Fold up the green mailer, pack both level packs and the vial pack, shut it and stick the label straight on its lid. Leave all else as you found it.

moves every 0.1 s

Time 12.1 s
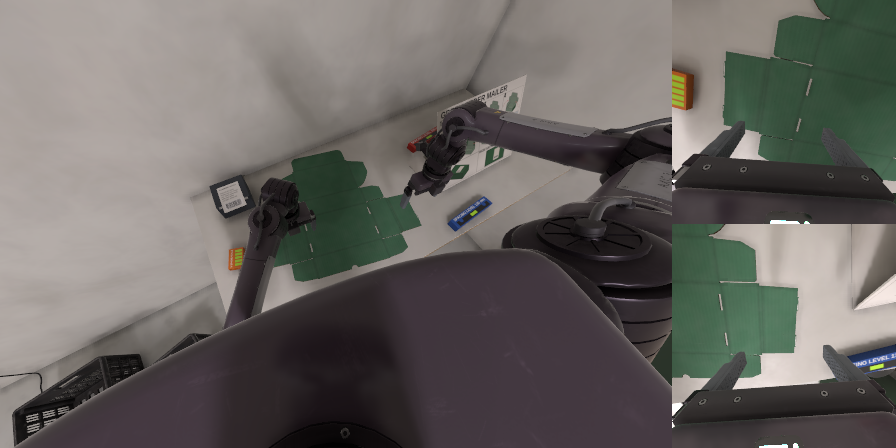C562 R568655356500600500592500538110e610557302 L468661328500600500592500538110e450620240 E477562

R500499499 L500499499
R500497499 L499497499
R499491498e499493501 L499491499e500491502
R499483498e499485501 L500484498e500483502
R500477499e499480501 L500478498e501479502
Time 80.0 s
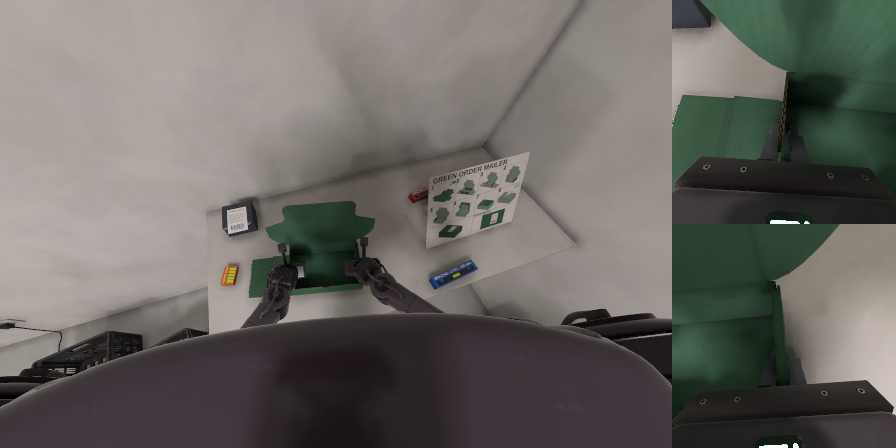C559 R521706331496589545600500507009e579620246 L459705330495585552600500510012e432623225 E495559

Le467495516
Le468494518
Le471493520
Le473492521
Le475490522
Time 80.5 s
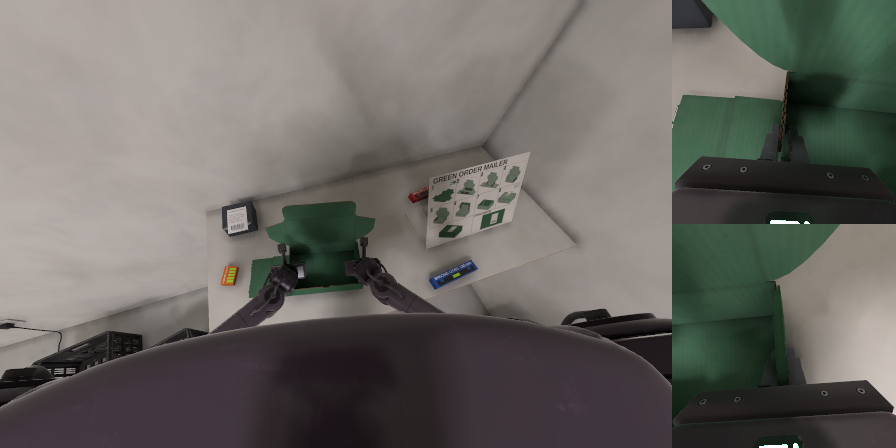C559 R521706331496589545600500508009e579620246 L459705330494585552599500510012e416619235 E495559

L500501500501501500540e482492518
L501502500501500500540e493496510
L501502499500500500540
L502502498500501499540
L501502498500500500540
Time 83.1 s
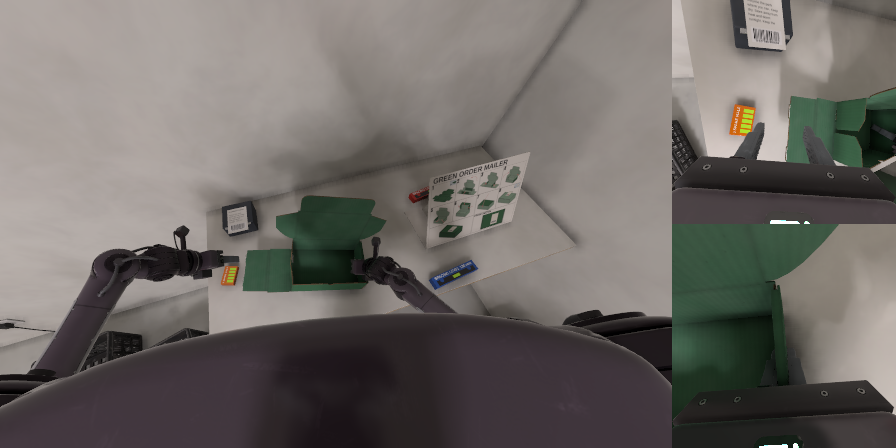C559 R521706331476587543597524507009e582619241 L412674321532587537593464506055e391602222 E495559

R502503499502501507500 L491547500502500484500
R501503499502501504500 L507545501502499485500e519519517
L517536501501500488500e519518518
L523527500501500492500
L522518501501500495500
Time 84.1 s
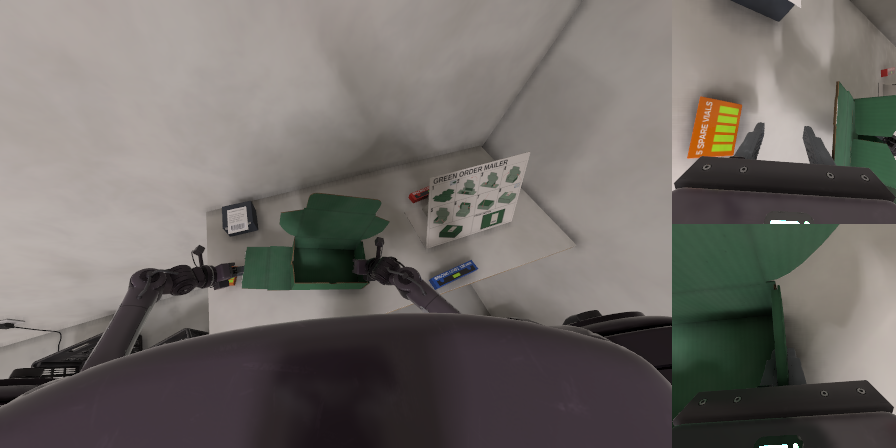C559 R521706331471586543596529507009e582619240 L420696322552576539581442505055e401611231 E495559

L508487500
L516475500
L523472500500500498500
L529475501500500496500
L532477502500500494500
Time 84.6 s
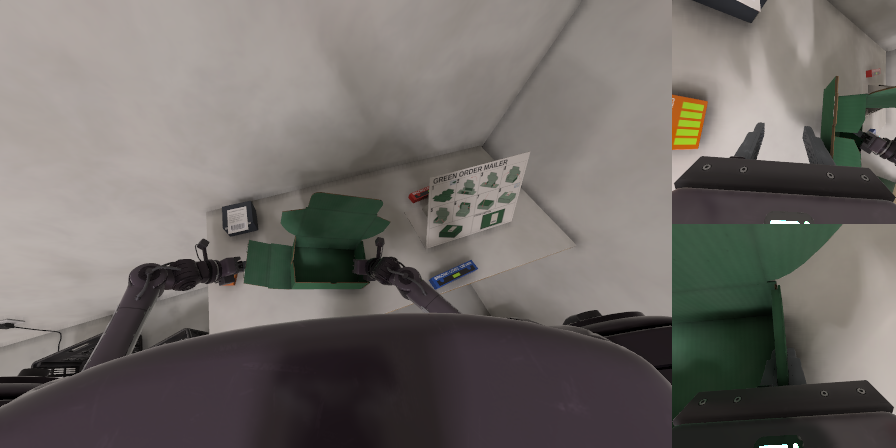C559 R521706331471585543595529507009e582619240 L430684323555574539579439505054e401611226 E495559

L534479503501500493500
L536482502501500495500
L536486502500500497500
L524492501
hold
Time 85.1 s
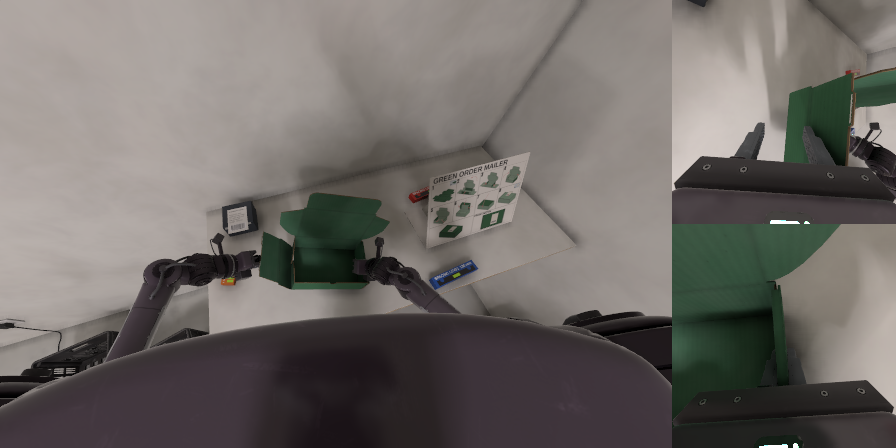C559 R521706331472586543596528507009e582619240 L445677324559570539575434506054e406613224 E495559

hold
hold
hold
L516493500500500503500
L530487502500500506500
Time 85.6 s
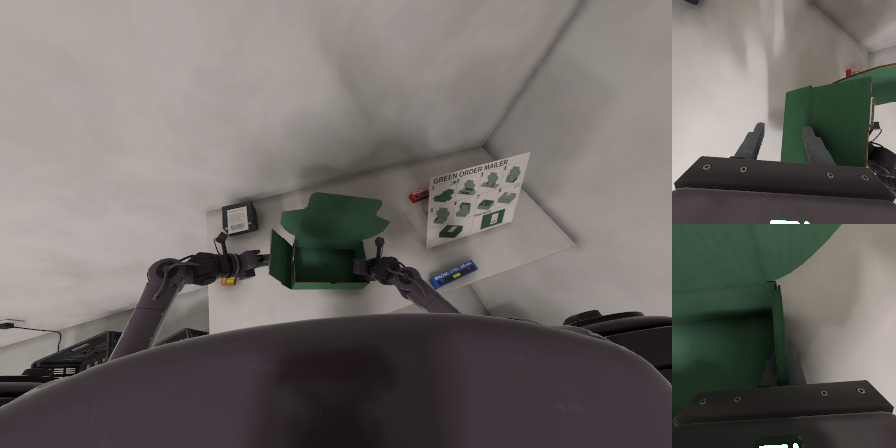C559 R522706331471586543596529507009e583619240 L450675324558572539576436505054e407614224 E495559

L536486502499500509500
L534490502499500512500
L530496503499500516500
L525501503499500520500
L527507500498501522500
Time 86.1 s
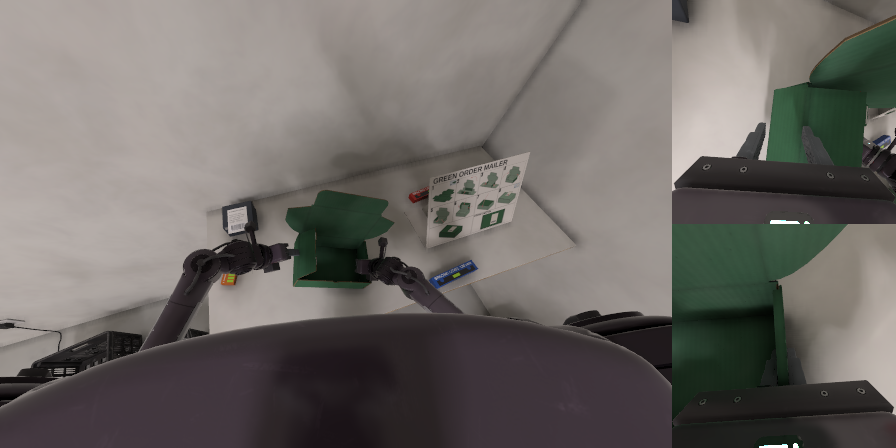C559 R524706331471585544595530505009e583618240 L463672327532586539592462508050e413617227 E495559

R493503498502499497500 L529513498497502521500
R489503498502498495500 L525522496497502515500
R487503499503498493500 L513531496498502509500
R496503500503500493500 L493531500499501508500
R497503500503500492500 L489531499499500508500
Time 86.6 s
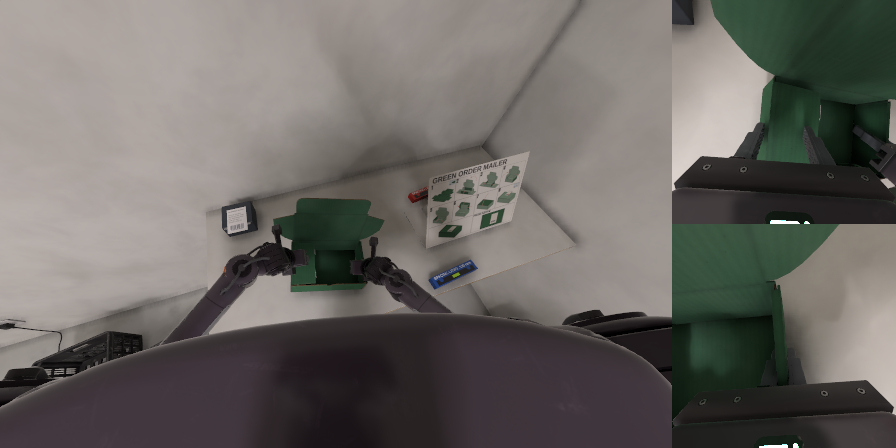C559 R521706331484589544599515507009e580619241 L467684326511593536599485507055e411617234 E495559

R497503500503500493500 L491532498499500508500
R497503500503500493500 L493532499500500508500
R498504500503500494500 L495531499500500508500
R498504500503499496500 L496528499499500508500
R499503500502499499500 L498517499
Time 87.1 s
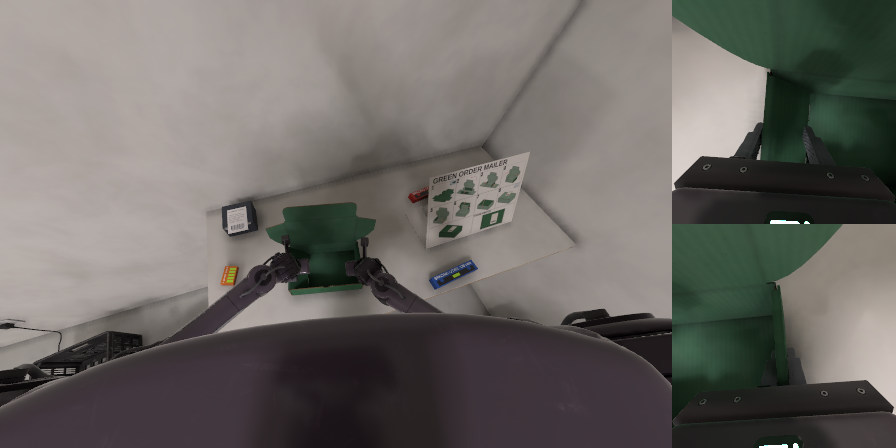C559 R521706331496589545600500508009e579620245 L464700326498594535600499507055e410617241 E495559

hold
hold
hold
L497506499500500501460
L494512499500500501460
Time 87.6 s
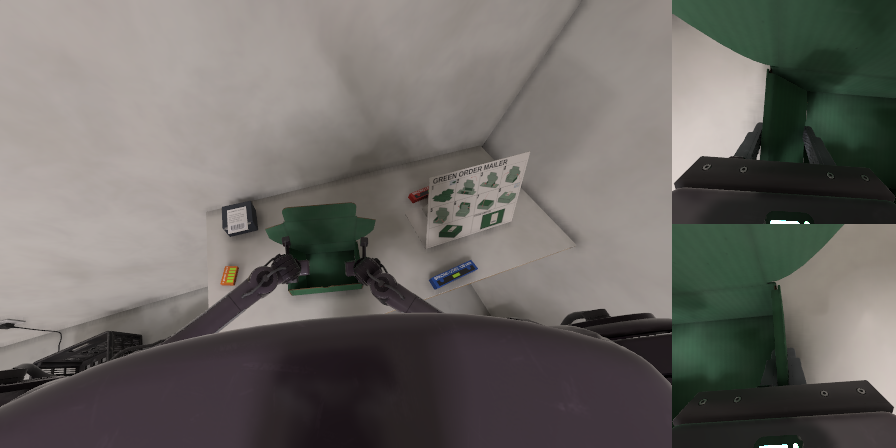C559 R521706331496589545600500508009e578620245 L463702325497594535600500507055e411617242 E495559

L492514498500500500460
L490511498
L490507499500500500460
L491503499500500500468
L493503498
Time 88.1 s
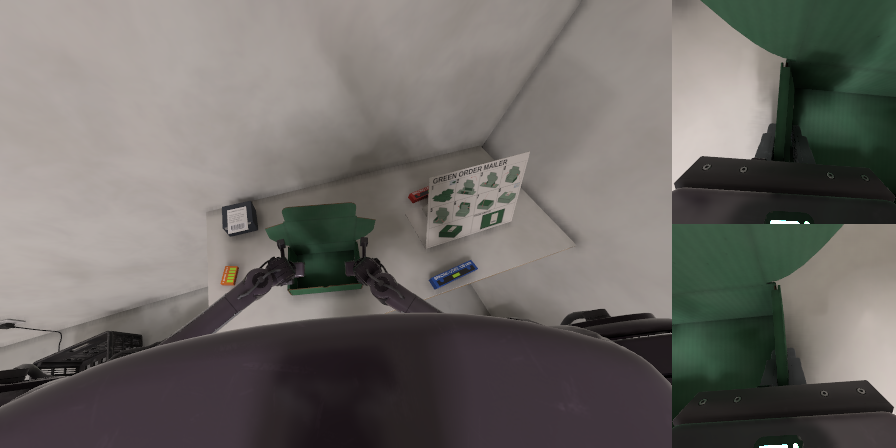C559 R521706331496589545600500508009e578620246 L459705325499594535600498508018e410616241 E495559

L495503498
hold
L501502499
hold
L501501499
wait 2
R500504500502500500507 L501501501508500501507
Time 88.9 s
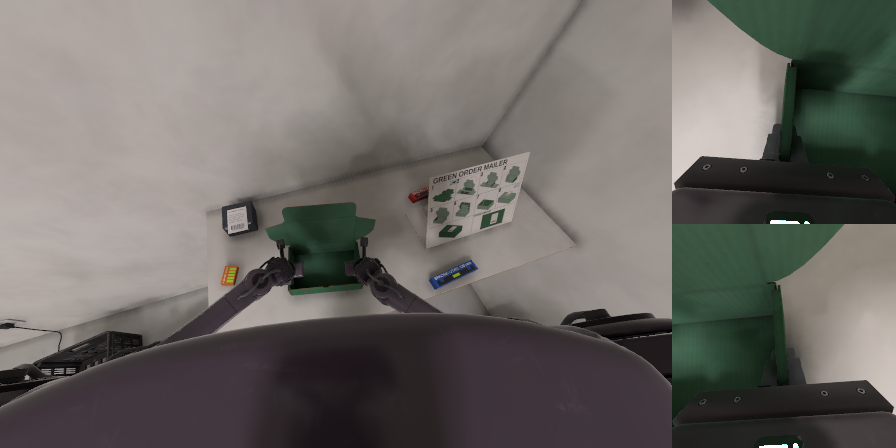C559 R521706331496589545600500508009e578620245 L458705325497594535600500508009e409616241 E495559

L501501503514500501500e487492505
L501504502512501501507
L501509499
R500506500 L501512498501501500507
R500509500 L501514497
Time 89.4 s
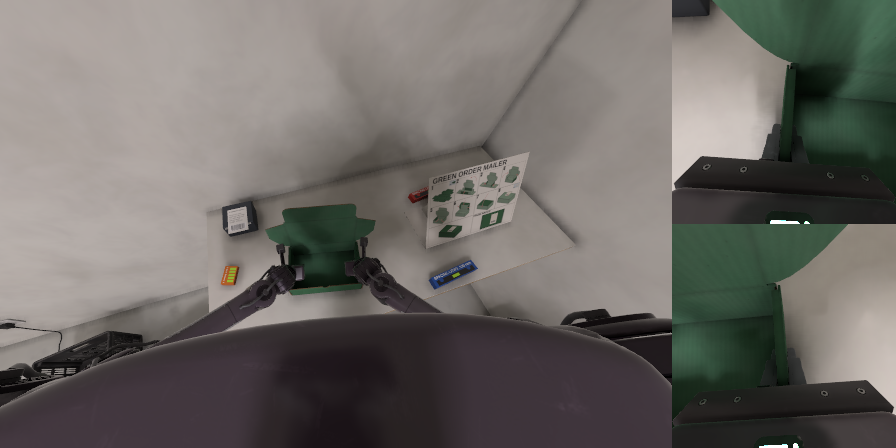C558 R521706332496589545600500508009e578620246 L458706327496588546600500508009e406614244 E495559

R500511500502500500507 L501515498
R500513500 L501516498502501500500
L501516498
L501515498
R500508500 L501511498
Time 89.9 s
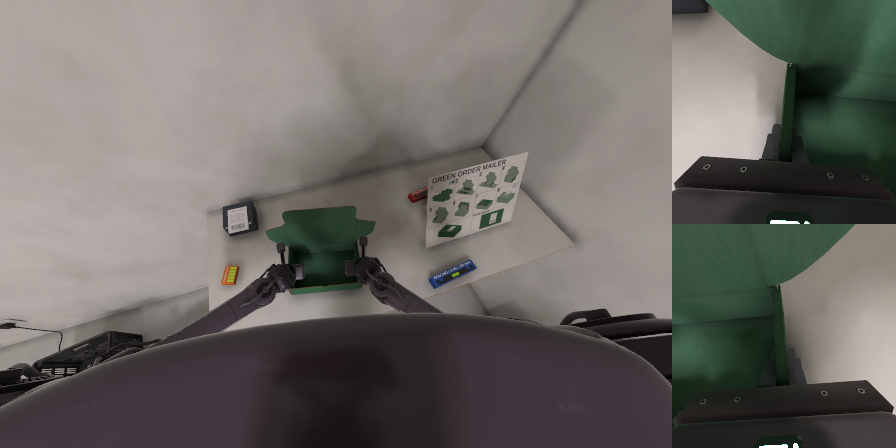C558 R520706333496589545600500508009e577620248 L458706328496589545600500508009e407615245 E495559

R500504499 L501507498
R500503499 L501506498
hold
hold
L500499499500500500500
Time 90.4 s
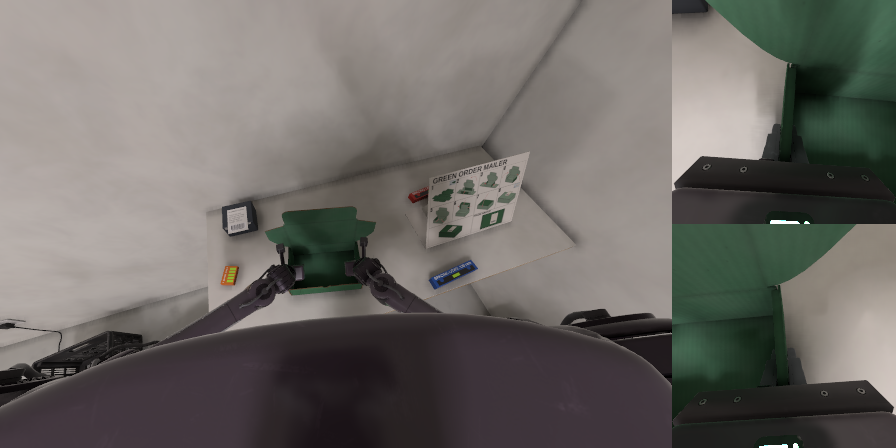C559 R521706331496589545600500508009e578620246 L458706327496589545600500508009e407614243 E495559

hold
hold
hold
L500499499500500500500
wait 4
R500503500502500500490 L500500500501500500519
hold
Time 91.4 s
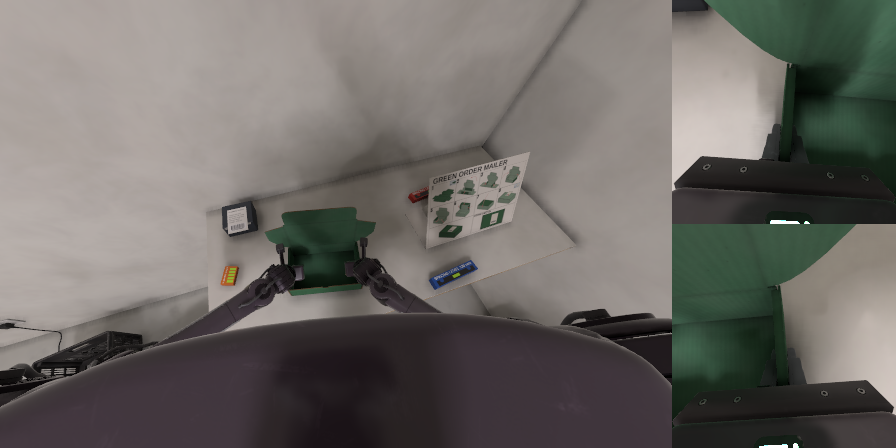C559 R521706331496589545600500508009e578620245 L458706326496590544600500509009e407614242 E495559

hold
hold
hold
hold
L501497499502501500500
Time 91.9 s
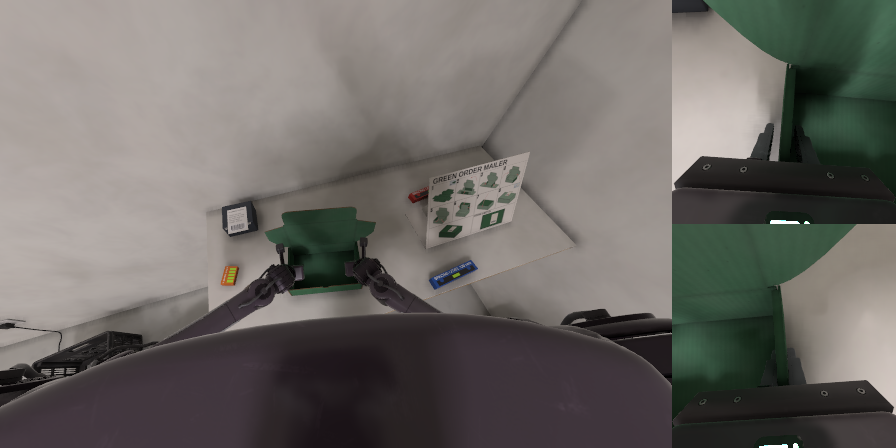C559 R520706331496589545600500508009e578620245 L458705326496589545600500508028e406614242 E495559

L501490499503501500500
L501476498
L501458497501500501500
L497448494
L489447489
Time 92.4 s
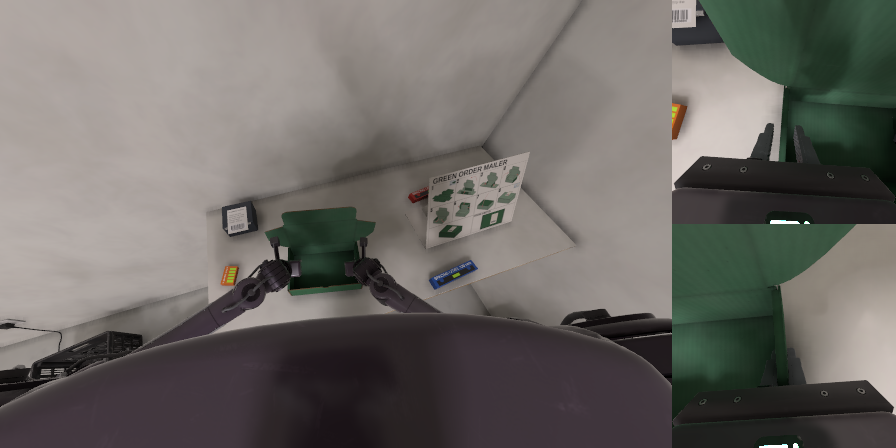C559 R520706331496589545600500508009e578620246 L457686324496588547600500508028e400611238 E495559

L476456486501501500500e474480478
L461467487502502499500e469472475
L457478493506507498500
L465486502511514498500
L475491509515519497500
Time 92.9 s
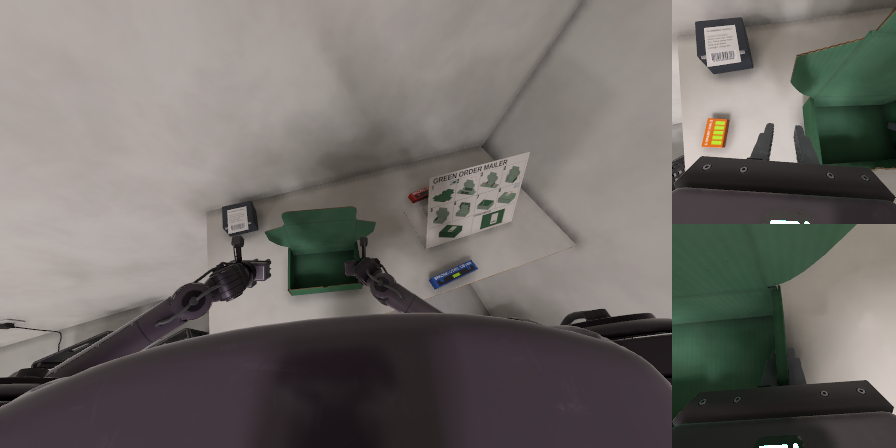C559 R521706331496589545600500508009e579620246 L439672322507581558600497492028e383593228 E495559

L482493512516521496500
L486493511517521497500
L487493511517521497500
L489494509515519497500
L491495506512515497500
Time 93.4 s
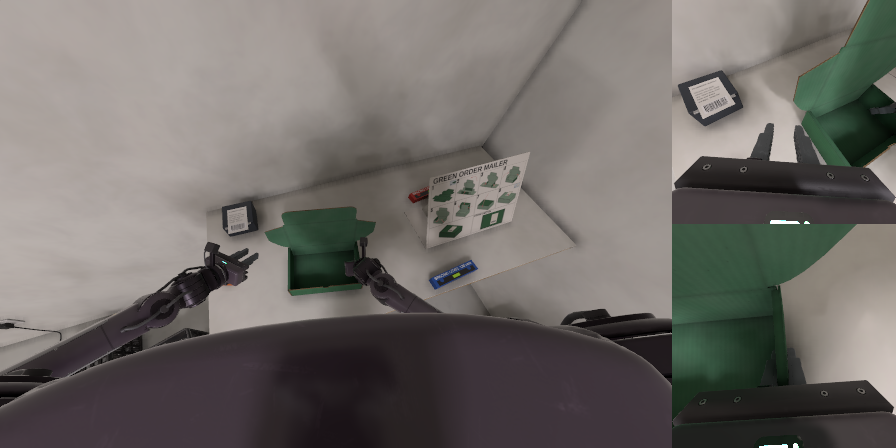C559 R521706331496589545600500509009e579620246 L431668327536561570589499455028e375580227 E495559

L495496503508510498500
R501503499 L499498501
L501499500501501500500
hold
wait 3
L502500500
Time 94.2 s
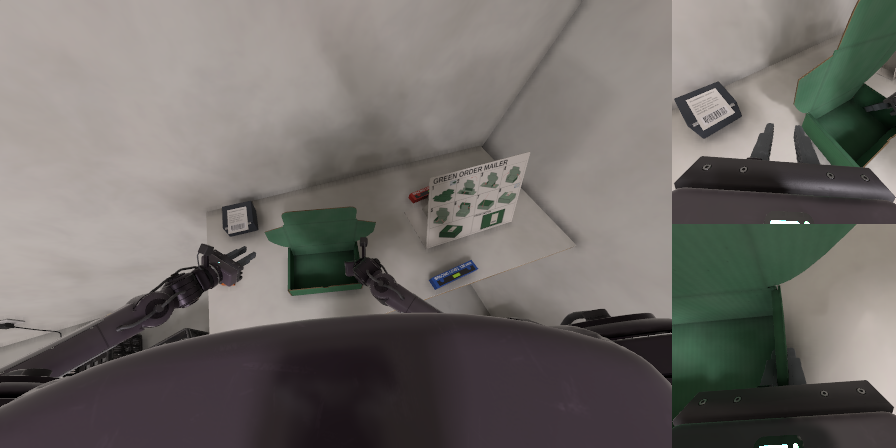C559 R521706331496589545600500509009e579620245 L430668328542557571586500449028e375579227 E495559

hold
hold
hold
L503499504505504497472
L504499509510508493500
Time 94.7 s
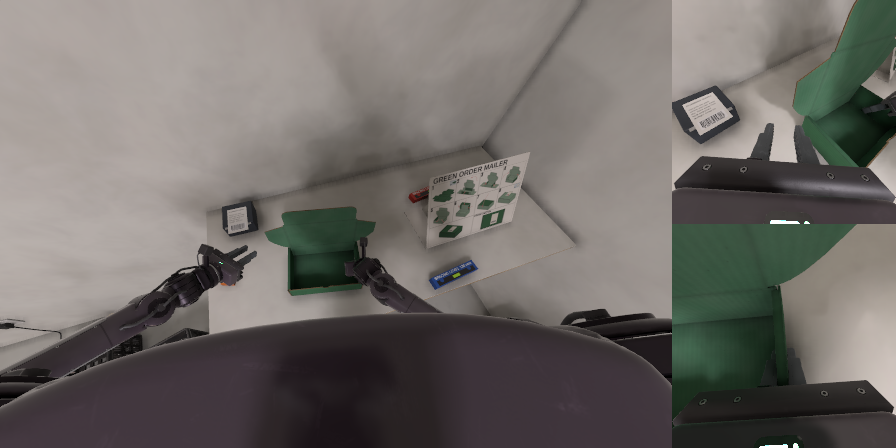C559 R521706331496589545600500509009e579620245 L431668330547552572584500446028e375581227 E495559

L507500517513511491500
L511501524514511490500
L517501530510507493500
L521501533504503498500
L522501530
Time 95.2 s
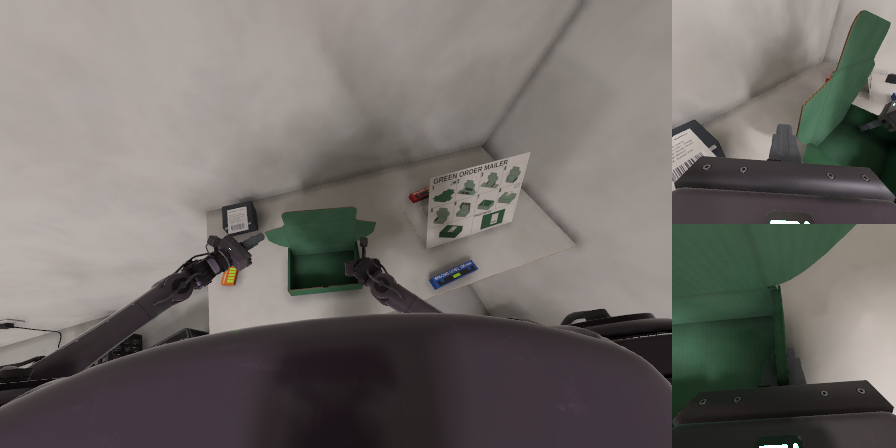C559 R521706331496589545600500509009e579620245 L439669345561533572576501435000e384595235 E495559

L519500521
L514499501
L508500484500499500500
L506501475500496500500
L509502473500492500500
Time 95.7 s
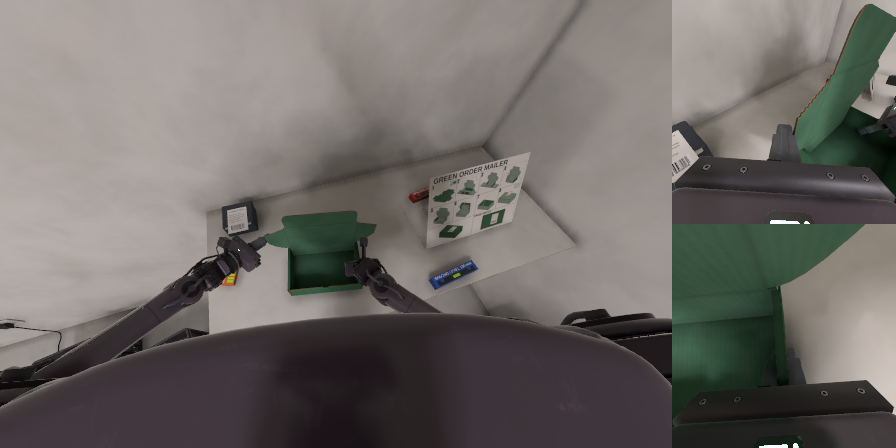C559 R521706331496589545600500508009e579620245 L444669341558534574579501438000e386597234 E495559

L516504474500487500500
L523506476500483500500
L530507480500479499500
L532508486500476499500e540531478
L532508495500474500500
